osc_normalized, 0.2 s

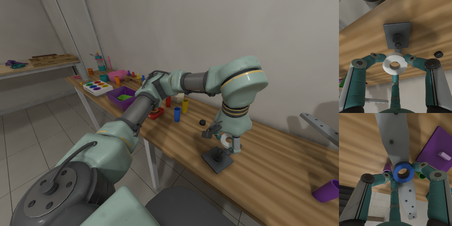R 553 -238 1020, 9 -7 -99, -14 -99 5, 27, tips 0 -11 143, 43 23 147, -5 0 141. L 429 71 994, 26 -10 -96, -9 99 -13, 48, tips 0 30 146, 28 -17 146, -30 -17 146. Base. Camera 93 57 1313, 61 51 -60, 64 -77 0

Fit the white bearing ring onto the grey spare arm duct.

[0.000, -0.012, -0.003, 0.000, 0.000, 0.000, 0.83, 0.000, 0.000, 0.000, 0.000, 0.000, 0.000, 0.000, 0.000, 0.000, 0.000, -0.012, 0.001, 0.005, 0.000, 0.000, 0.53, 0.000, 0.000, 0.000, 0.000, 0.000, 0.000, 0.000, 0.000, 0.000, 0.001, -0.007, -0.002]
